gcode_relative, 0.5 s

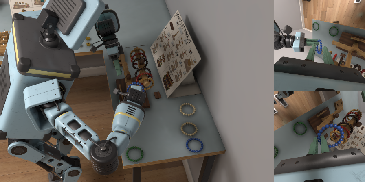R 425 -181 200, 18 63 -76, 32 69 64, 11. L 378 -88 300, 10 -59 -80, 23 80 -56, 25. Base. Camera 92 -1253 1481, 21 64 -74, 96 -29 1

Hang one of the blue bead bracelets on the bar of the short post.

T1 G91 G1 X-10.1 Y34.7 Z49.0 A11.9 B-2.2 C-2.3 S6.3
T2 G91 G1 X-1.5 Y-1.0 Z2.2 A-0.9 B0.3 C-0.6 S25.1
